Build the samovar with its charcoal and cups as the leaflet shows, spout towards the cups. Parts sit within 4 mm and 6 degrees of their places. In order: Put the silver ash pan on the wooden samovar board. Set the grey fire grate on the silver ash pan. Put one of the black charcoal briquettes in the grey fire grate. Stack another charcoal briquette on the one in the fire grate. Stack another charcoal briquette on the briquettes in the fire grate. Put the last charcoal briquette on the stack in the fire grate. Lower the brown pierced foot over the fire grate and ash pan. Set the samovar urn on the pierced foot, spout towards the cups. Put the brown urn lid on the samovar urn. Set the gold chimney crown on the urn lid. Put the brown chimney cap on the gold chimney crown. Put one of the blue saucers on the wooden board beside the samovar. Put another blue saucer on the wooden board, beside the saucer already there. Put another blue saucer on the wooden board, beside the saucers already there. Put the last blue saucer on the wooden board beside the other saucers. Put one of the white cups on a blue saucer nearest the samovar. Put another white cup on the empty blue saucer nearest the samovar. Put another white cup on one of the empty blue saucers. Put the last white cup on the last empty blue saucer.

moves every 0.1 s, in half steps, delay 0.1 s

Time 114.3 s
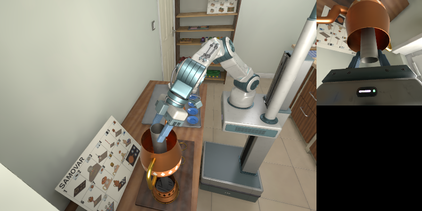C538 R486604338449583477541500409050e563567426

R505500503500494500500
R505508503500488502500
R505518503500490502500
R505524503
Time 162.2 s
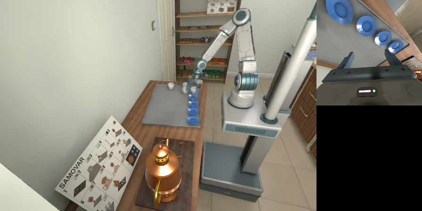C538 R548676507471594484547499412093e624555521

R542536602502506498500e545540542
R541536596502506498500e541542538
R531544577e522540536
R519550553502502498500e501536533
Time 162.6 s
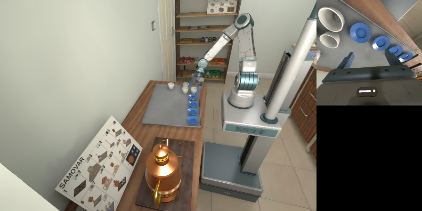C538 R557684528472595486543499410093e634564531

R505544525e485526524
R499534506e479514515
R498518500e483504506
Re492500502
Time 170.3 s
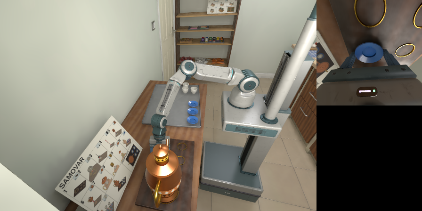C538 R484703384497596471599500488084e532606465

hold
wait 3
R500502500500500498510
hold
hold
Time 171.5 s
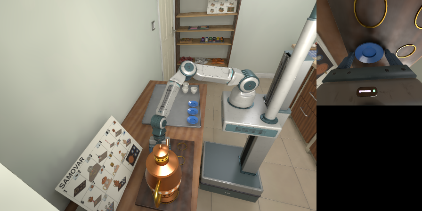C538 R484704384497595470599499488094e531607465

R521450543500506502500
R539464571500512500500e528436566
R549478590500518500500e534436577
R553488597500518500500e539436571
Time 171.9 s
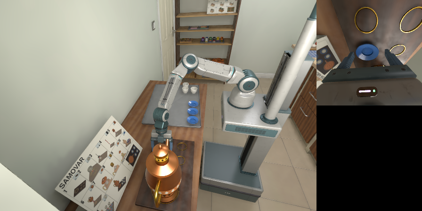C538 R488695391495596471599500484094e535597473

R557494596500518500500e544438564
R557494596500518498500e549440559
R557494598500518498500e552442554
R555492599500518498500e555444550
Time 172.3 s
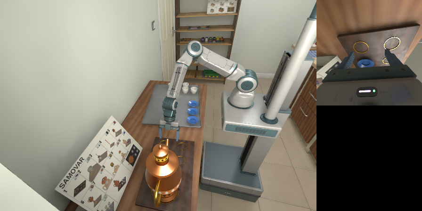C538 R500693412491595471596500471094e544583486

R557494596500518500500e557446545
R555494597500520500500
R555494597500520500500
R555494597500518498500
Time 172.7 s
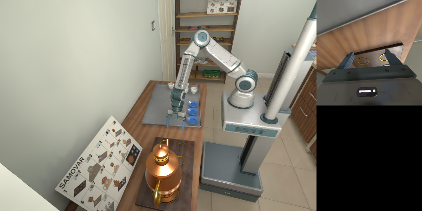C538 R511692432487595472591500458094e556572496

R557494598502518498500
R557494598502518500500
R557494596500518500500
R557494596500518500500
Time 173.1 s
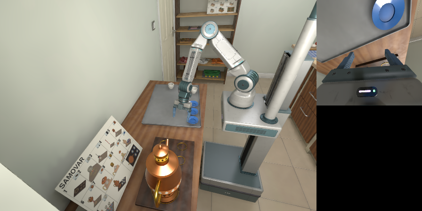C538 R523690452484595475584500446094e570563503

R555494599500518498500
R557494596500520498500e581488553
R557494598500520500500e584492552
R557494598502518500500e590496549
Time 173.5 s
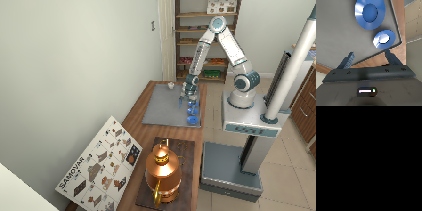C538 R535689472481595477576499435094e586559513

R555494597502518500500e594500548
R555494597500518500500e599506545
R557494598500518500500
R557498594500518498500
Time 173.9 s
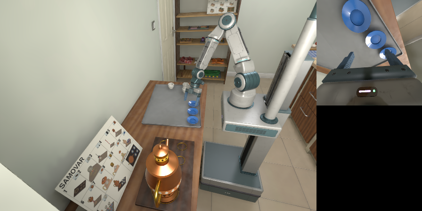C538 R546688493477595480567500426094e605558523

R542512575500516500500
R527526552500512500500
R510534527
R500530508
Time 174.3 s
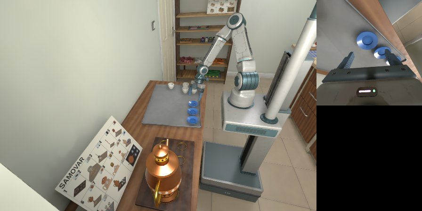C538 R555690509475595482558500419094e619561528

R498518498
hold
hold
hold
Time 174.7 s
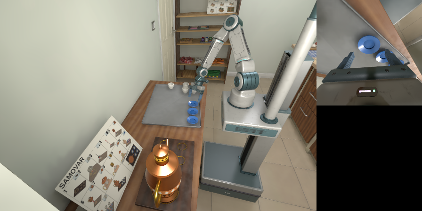C538 R555694510476595482558500418094e615563529

hold
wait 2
R498518498
R495538497
R493548495
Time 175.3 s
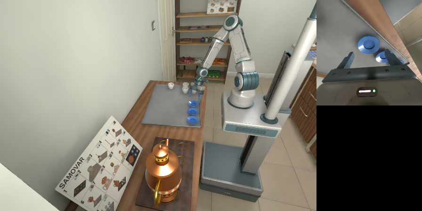C538 R555695510476595482557500418094e613563529

R493548497
R495538497
R496528499
R498514498
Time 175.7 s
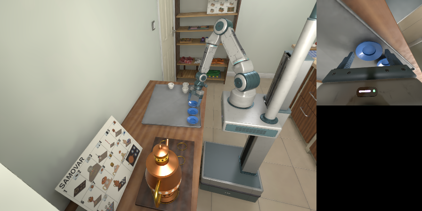C538 R554705509476595482558499418094e598566528

hold
hold
R502500500500500500460
R500500500500500500460
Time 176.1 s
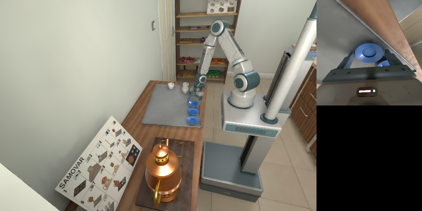C538 R554707508476595482558500418094e593566527

R500500500500500500460
R500500500500500500490
R500500500500500500490
R500500500500500500490
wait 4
R500478498
R494456493
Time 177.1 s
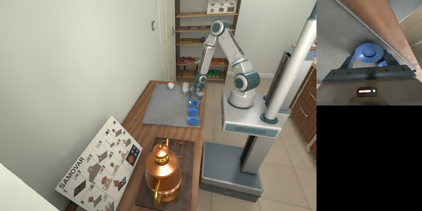C538 R554706508476595482558499418081e593566527

R480446474
R460454447
R441472423
R435486414500500500500
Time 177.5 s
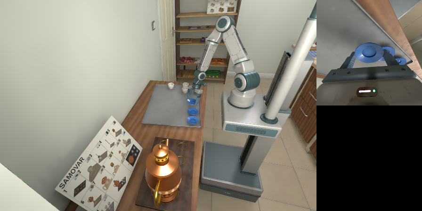C538 R548696501476595483557500418081e600561524

R436494409
R441494406
R447494403
R453492402500502500500
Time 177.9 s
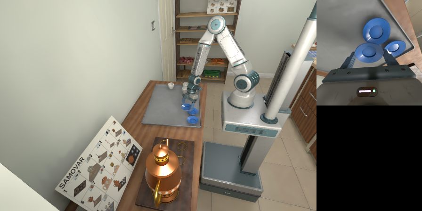C538 R535695482476596483557499418081e581557506

R460492398
R468492394
R475492393
R477492392
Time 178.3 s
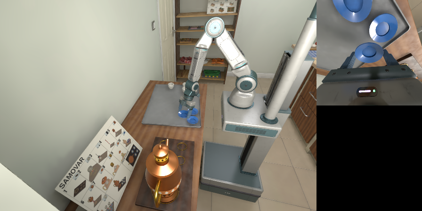C538 R528694461476596483557500418081e570555485

R479494392
R479494392
R479492392500502500500
R479492392
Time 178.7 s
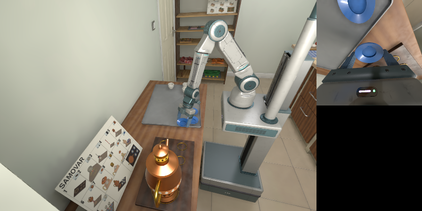C538 R523692438476596483556500417081e567554465

R479492392
R479492392
R479492392
R479492392
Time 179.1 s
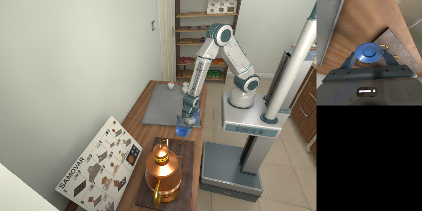C538 R519691416476596484556500417081e566556449

R479492392e498518441
R479492392e497522446
R478492394498502502500e497524446
R481496398
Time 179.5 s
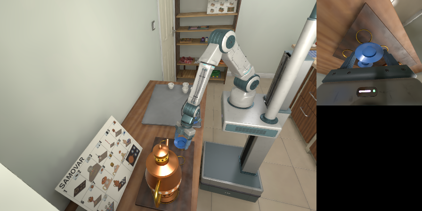C538 R515690393476596484556500417081e566559436

R485512417
R488528445
R493534475500500500500
R498528492
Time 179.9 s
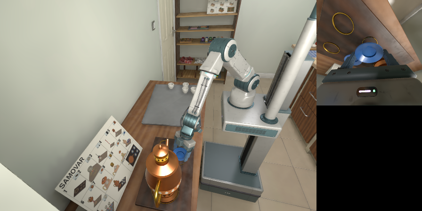C538 R512693378475596484555500416081e564565426

R500516500
hold
R500500502
hold
hold
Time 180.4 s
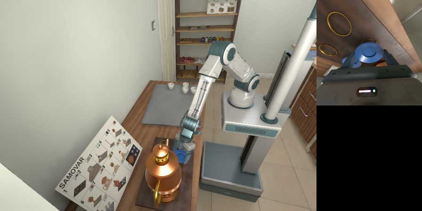C538 R512696378475596484555500416081e563568423

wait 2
R500512500
R500524500
R500530500
R502528500
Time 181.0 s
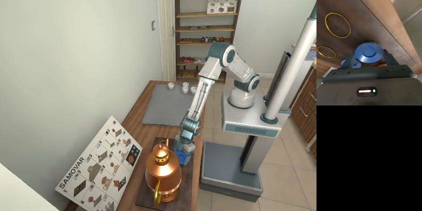C538 R512699378475596484555500416081e562570422

R502522500
R500518500
hold
hold
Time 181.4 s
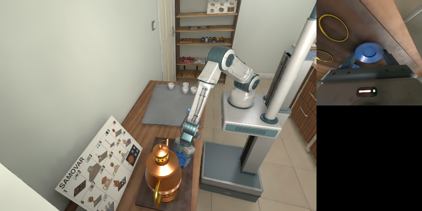C538 R512704378475596484555500416081e561573420

hold
hold
hold
R500502500500500500512
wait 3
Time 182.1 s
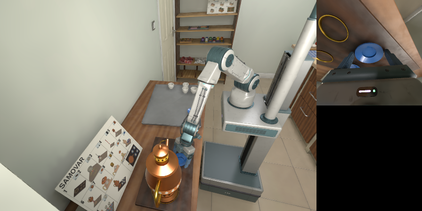C538 R512704378475596484555500416093e561573419

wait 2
R505476505
R511454514500500498500
R522448545501502496500
R532462575505504493500
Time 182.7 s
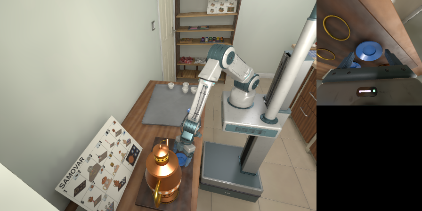C538 R513699379476596484555500416093e562570422

R539476596506506491500
R543484606506506491500
R541490610506506491500
R541490610506504491500
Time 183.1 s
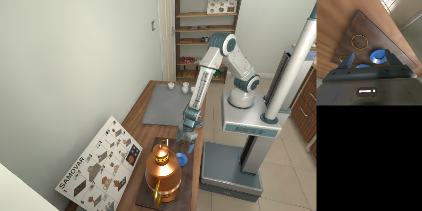C538 R520693397480597488552500415093e566560434

R543490607506504489500
R543490607506506489500
R543490607506506489500
R543490607506506489500
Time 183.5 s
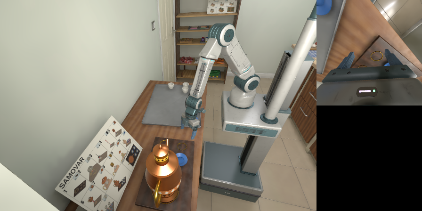C538 R529691419487599492549500413093e568554448

R541490608506506491500
R541490608506506491500
R543490607506504489500
R542492604506504489500
